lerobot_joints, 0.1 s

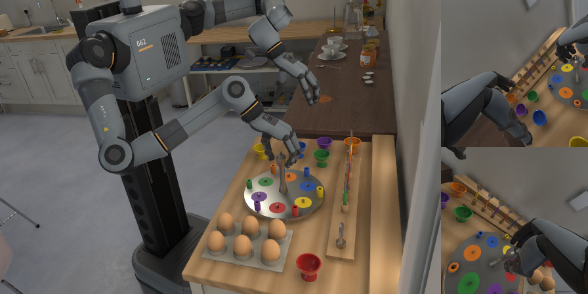R joints 28 28 -41 111 12 -83 45, 574 -66 131, 3 -2 -100, 99 16 3, 38, tips 17 19 123, 26 73 125, 6 74 125, -15 74 121. L joints 63 74 -58 119 -122 72 -116, 521 138 211, 0 0 -100, -100 0 0, 96, tips 17 13 122, 29 -106 123, 6 -107 125, -18 -107 121. Torso joints 681. Base. Camera 971 -782 655, -56 66 -50, 81 57 -14
{"right_j1.pos": 28.0, "right_j2.pos": 27.6, "right_j3.pos": -41.0, "right_j4.pos": 111.4, "right_j5.pos": 12.4, "right_j6.pos": -83.2, "right_j7.pos": 44.9, "right_grip.pos": 39, "right_thumb_x.pos": 16.9, "right_thumb_y.pos": 19.1, "right_thumb_z.pos": 123.4, "right_index_x.pos": 25.9, "right_index_y.pos": 72.8, "right_index_z.pos": 124.6, "right_middle_x.pos": 5.6, "right_middle_y.pos": 73.5, "right_middle_z.pos": 124.7, "right_ring_x.pos": -15.0, "right_ring_y.pos": 74.1, "right_ring_z.pos": 121.3, "left_j1.pos": 63.3, "left_j2.pos": 73.6, "left_j3.pos": -58.2, "left_j4.pos": 118.9, "left_j5.pos": -122.1, "left_j6.pos": 71.8, "left_j7.pos": -116.1, "left_grip.pos": 100, "left_thumb_x.pos": 16.9, "left_thumb_y.pos": 12.6, "left_thumb_z.pos": 122.0, "left_index_x.pos": 29.1, "left_index_y.pos": -106.0, "left_index_z.pos": 123.5, "left_middle_x.pos": 5.6, "left_middle_y.pos": -106.9, "left_middle_z.pos": 124.6, "left_ring_x.pos": -18.0, "left_ring_y.pos": -107.0, "left_ring_z.pos": 121.0, "t1.pos": 681.1, "forward.pos": 0.0, "left.pos": 0.0, "turn_left.pos": 0.0}

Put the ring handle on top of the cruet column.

{"right_j1.pos": 29.4, "right_j2.pos": 27.6, "right_j3.pos": -39.5, "right_j4.pos": 112.8, "right_j5.pos": 14.0, "right_j6.pos": -85.8, "right_j7.pos": 44.2, "right_grip.pos": 38, "right_thumb_x.pos": 16.9, "right_thumb_y.pos": 21.1, "right_thumb_z.pos": 123.4, "right_index_x.pos": 26.3, "right_index_y.pos": 73.0, "right_index_z.pos": 124.7, "right_middle_x.pos": 5.6, "right_middle_y.pos": 73.6, "right_middle_z.pos": 124.6, "right_ring_x.pos": -15.0, "right_ring_y.pos": 72.1, "right_ring_z.pos": 121.3, "left_j1.pos": 63.3, "left_j2.pos": 73.6, "left_j3.pos": -58.2, "left_j4.pos": 118.9, "left_j5.pos": -122.1, "left_j6.pos": 71.8, "left_j7.pos": -116.1, "left_grip.pos": 100, "left_thumb_x.pos": 16.8, "left_thumb_y.pos": 12.6, "left_thumb_z.pos": 122.0, "left_index_x.pos": 29.1, "left_index_y.pos": -106.0, "left_index_z.pos": 123.5, "left_middle_x.pos": 5.6, "left_middle_y.pos": -106.9, "left_middle_z.pos": 124.6, "left_ring_x.pos": -18.0, "left_ring_y.pos": -107.0, "left_ring_z.pos": 121.0, "t1.pos": 681.1, "forward.pos": 0.0, "left.pos": 0.0, "turn_left.pos": 0.0}
